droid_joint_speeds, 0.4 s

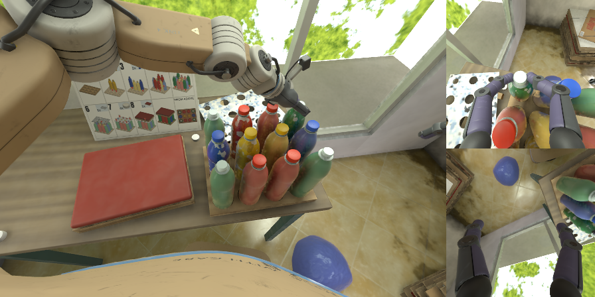R joints 159 54 -135 120 -84 29 70, 331 -405 1127, 14 -5 -99, 29 96 0, 126, tips 0 -74 146, 0 74 147. L joints 102 -7 -114 70 -23 -2 -153, 516 -156 1030, 40 -65 -65, -85 -52 0, 19, tips 0 18 146, 0 -18 146. Torso joints 527. Base. Head 7 55. Camera 92 6 1386, 57 8 -82, 13 -99 0

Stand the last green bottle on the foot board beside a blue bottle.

[0.00, 0.00, 0.00, 0.00, 0.00, 0.00, 0.00, 0.00, 0.000, 0.000, 0.000, 0.000, 0.000, 0.000, -0.01, 0.00, 0.00, 0.00, 0.00, 0.00, 0.00, 0.83, 0.000, 0.028, 0.009, 0.000, -0.042, 0.014, 0.000, 0.000, 0.000, 0.000, 0.00, 0.00]
